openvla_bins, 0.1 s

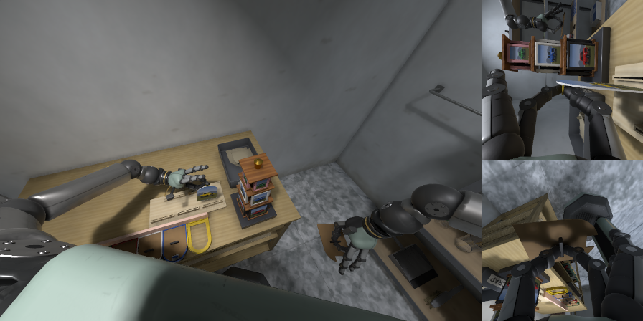R 337 286 567, -24 63 74, 4 76 -64, 0, tips 0 -11 143, 23 78 145, 0 6 146, -23 87 142. L -148 100 673, 99 17 4, -14 63 76, 0, tips 0 9 144, 23 -91 138, 0 -6 146, -23 -91 139. Base. Head 11 50. Camera 741, 0 -64 -77

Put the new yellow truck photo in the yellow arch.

128 128 128 128 128 128 0 128 128 128 128 128 128 128 128 128 128 128 128 128 128 128 128 128 128 0 128 128 128 128 129 129 128 128 128 128 130 129 128 128 128 128 128
